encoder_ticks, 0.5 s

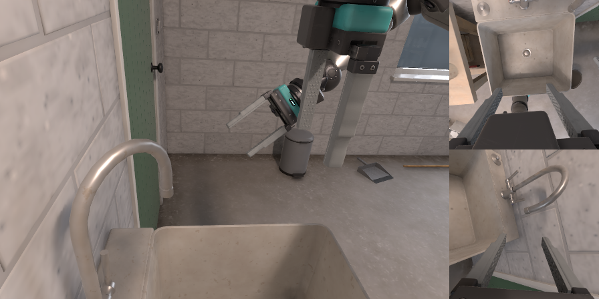R joints -6 107 -30 119 124 9 87, 431 -334 1153, 80 28 -54, 60 -31 74, 64. L joints 105 4 -83 78 103 -101 75, 394 -73 1289, 0 0 -100, 0 -100 0, 80. Torso joints 438. Camera 542 219 1433, -12 -87 -49, -99 10 7
1975,3269,1704,3403,3464,2155,3040,64,3246,2099,1102,2931,3225,900,2907,80,438

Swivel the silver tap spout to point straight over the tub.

2079,2830,1733,3263,3605,2166,3073,64,3246,2099,1102,2930,3225,900,2905,80,438
